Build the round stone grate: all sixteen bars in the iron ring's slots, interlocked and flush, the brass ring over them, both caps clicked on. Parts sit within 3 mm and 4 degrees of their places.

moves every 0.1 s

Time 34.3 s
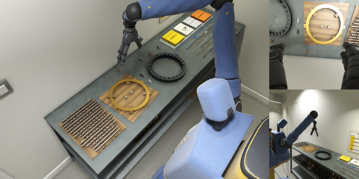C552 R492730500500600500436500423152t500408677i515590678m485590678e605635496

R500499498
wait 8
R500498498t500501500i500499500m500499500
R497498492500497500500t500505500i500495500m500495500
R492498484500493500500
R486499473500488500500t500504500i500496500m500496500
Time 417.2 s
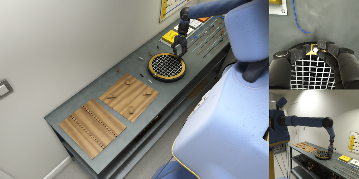C552 R587797574500600500575500433015t500480676i515518678m485518678e676660535

Rt500504500i500496500m500496500
Rt500505500i500495500m500495500
Ri500495500m500495500
Rt500502500i500500499m500500499
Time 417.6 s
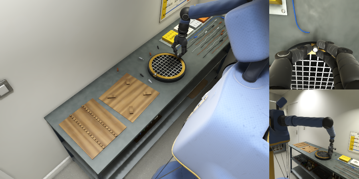C552 R587797574500600500575500433009t500484677i515515679m485515679e676660535

R499499499t500504498i500496498m500496498
Rt500507497i500495498m500494498
Rt500504498i500496499m500495499
hold
Rt500505498i500497499m500495498
R500497499t500506498i500496499m500494498
R500496499i500496498
Rt500507497i500495498
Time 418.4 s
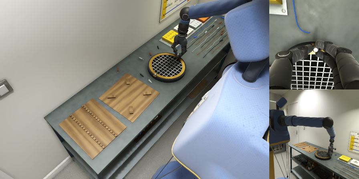C552 R587797574500600500575500433005t500486676i515512677m485515678e676660535

R500495498t500508497i500495498m500492497
Rt500509496i500495498m500491496
Rt500510496i500494498m500490496
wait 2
Rt500505498i500497499m500496498
Rt500500499i500501500m500501500
Rt500498500i500502500m500502500
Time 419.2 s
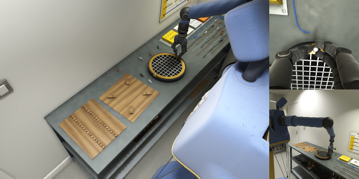C552 R587797574500600501575500433005t500485676i515511677m485514678e676660535

Rt500497500i500503500m500503500
Rt500496500i500504500m500503500
Rt500492500i500509500m500508500
Rt500485500i500517500m500515500
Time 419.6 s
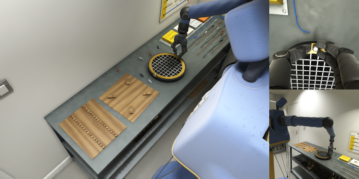C552 R587796574500600501575500433018t500479676i515518677m485520678e676660535

Rt500478500i500524500m500522500
Rt500480500i500522501m500520500
hold
hold
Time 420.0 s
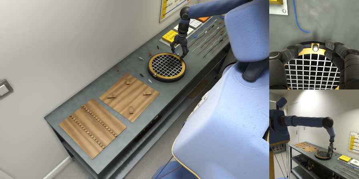C552 R587796574500600500575500433061t500457676i515541678m485541678e676660535

hold
R500494499
R500487499
R500477498
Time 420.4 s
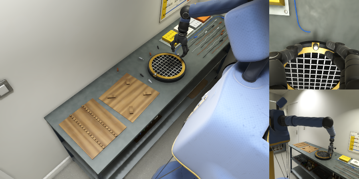C552 R587793574500600501575500433063t500456676i515542678m485542678e677660535

R501469497
R501462493
R500456487
R501458478
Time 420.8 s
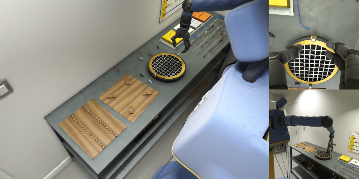C552 R587777571499600501575501433064t500456676i515542678m485542678e683658532

R501464471
R501475470
R501486474
R501494483
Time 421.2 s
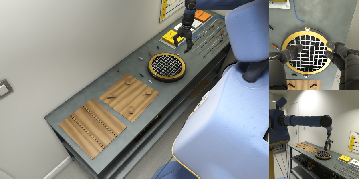C552 R588769560500600501575501433064t500456676i515542678m485542678e688658529

R500498492
hold
hold
R500498498
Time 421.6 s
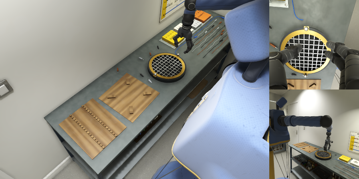C552 R588769559500600500575500433064t500456676i515542678m485542678e689658529

hold
hold
R500498498
hold
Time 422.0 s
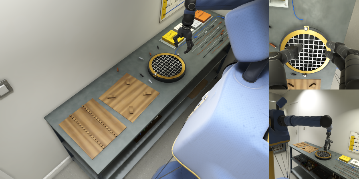C552 R588769559500600500575500433064t500456676i515542678m485542678e689658529

hold
hold
hold
hold
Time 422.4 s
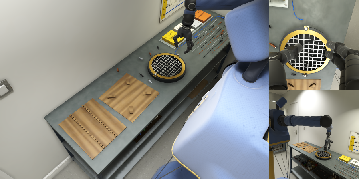C552 R588769559500600500575500433064t500456676i515542678m485542678e689658529

done
